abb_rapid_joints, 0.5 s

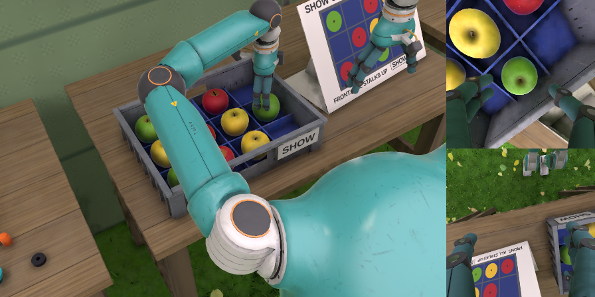R joints 130 82 -57 122 127 -108 -11, 353 -199 229, 0 0 -100, 0 100 0, 126, tips 0 -75 146, 12 74 147, -12 74 147. L joints 126 41 -76 83 -80 89 35, 545 -9 104, 8 -6 -99, 81 -57 10, 81, tips 0 51 146, 12 -48 147, -12 -48 147. Torso joints 379. Base. Camera -290 366 852, 66 -20 -72, -34 -94 -6
T_ROB_R: MoveAbsJ [129.7,81.8,-57.2,122.4,127.1,-107.7,-11.0], vmax, fine, tool0;
T_ROB_R: g_MoveTo 126.1;
T_ROB_R: Set_thumb [0.0,-74.9,145.6];
T_ROB_R: Set_index [11.5,73.7,146.7];
T_ROB_R: Set_middle [-11.5,73.7,146.7];
T_ROB_L: MoveAbsJ [126.1,40.5,-76.4,82.7,-80.3,89.2,35.3], vmax, fine, tool0;
T_ROB_L: g_MoveTo 81.5;
T_ROB_L: Set_thumb [0.0,50.5,145.5];
T_ROB_L: Set_index [11.5,-48.0,146.8];
T_ROB_L: Set_middle [-11.5,-48.1,146.9];
Set_torso [378.7];
Set_base [0.0,0.0,0.0];

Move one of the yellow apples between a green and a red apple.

T_ROB_R: Set_index [11.5,73.6,146.8];
T_ROB_L: MoveAbsJ [125.6,49.5,-68.8,94.5,-74.8,94.8,3.3], vmax, fine, tool0;
T_ROB_L: g_MoveTo 84.3;
T_ROB_L: Set_thumb [0.0,51.5,145.5];
T_ROB_L: Set_index [11.5,-49.5,146.6];
T_ROB_L: Set_middle [-11.5,-49.6,146.7];
